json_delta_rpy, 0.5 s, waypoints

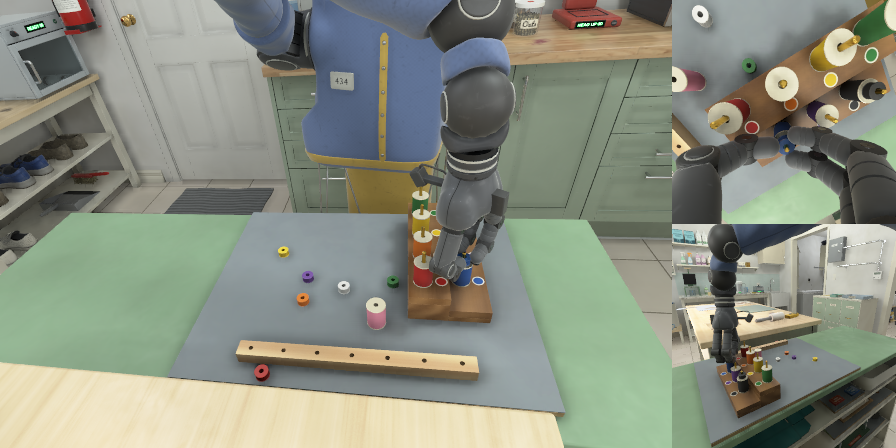R 611 284 80, -9 4 -99, -91 41 10, 7, tips 0 -16 158, 15 13 160, -15 13 160. Camera 1080 272 509, -73 -30 -61, -32 94 -9

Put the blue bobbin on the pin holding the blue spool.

{"arm": {"position": {"x": -0.2, "y": 0.6, "z": -0.8}, "grip": 0.07, "thumb": {"thumb_x": 0.0, "thumb_y": -2.6, "thumb_z": 0.0}, "index": {"index_x": 0.0, "index_y": 2.6, "index_z": 0.2}, "middle": {"middle_x": 0.0, "middle_y": 2.3, "middle_z": 0.1}}}
